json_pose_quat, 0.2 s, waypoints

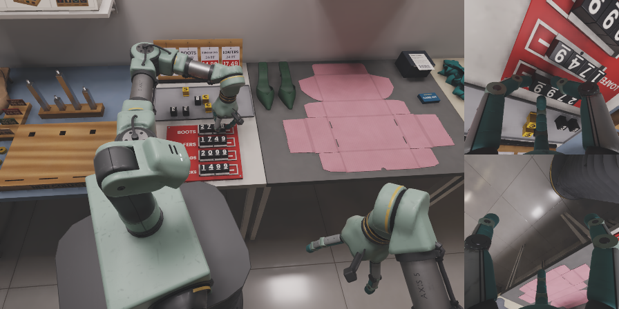R 413 -184 255, 0 0 -100, 0 100 0, 142, tips 0 -82 147, 71 41 147, -71 41 147. L 354 432 43, -13 4 -99, -74 -67 7, 36, tips 0 26 146, 23 -13 146, -22 -13 147. Base. Camera 76 -242 915, 25 50 -83, 92 -39 4
{"right": {"position": [0.413, -0.184, 0.255], "rotation": [0.001, 0.000, -1.000, 0.000], "gripper": 0.142, "thumb": [0.000, -0.082, 0.147], "index": [0.071, 0.041, 0.147], "middle": [-0.071, 0.041, 0.147]}, "left": {"position": [0.354, 0.432, 0.043], "rotation": [0.008, 0.910, -0.408, -0.069], "gripper": 0.036, "thumb": [0.000, 0.026, 0.146], "index": [0.023, -0.013, 0.146], "middle": [-0.022, -0.013, 0.147]}, "base": [0.000, 0.000, 0.000]}

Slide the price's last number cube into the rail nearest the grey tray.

{"right": {"position": [0.412, -0.184, 0.255]}, "left": {"position": [0.360, 0.435, 0.063], "rotation": [0.008, 0.910, -0.409, -0.068], "index": [0.022, -0.013, 0.146]}, "base": [0.000, 0.000, -0.001]}
